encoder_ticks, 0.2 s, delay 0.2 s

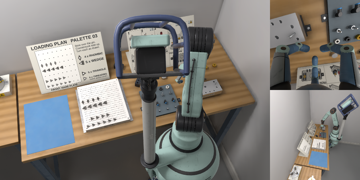R joints 26 12 132 8 30 -78, 301 -148 85, 0 2 -100, 71 71 1, 32, tips 0 -24 132, 20 11 132, -21 12 133. Torso joints 283. Base. Camera -523 415 1409, 53 -17 -83, -31 -95 -1
2342,2185,3552,2143,2384,1160,32,0,-24,132,20,11,132,-21,12,133,283,0,0,2048

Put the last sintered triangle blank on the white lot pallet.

2492,2294,3390,2143,2447,972,32,0,-24,132,20,11,132,-21,12,133,283,0,0,2048
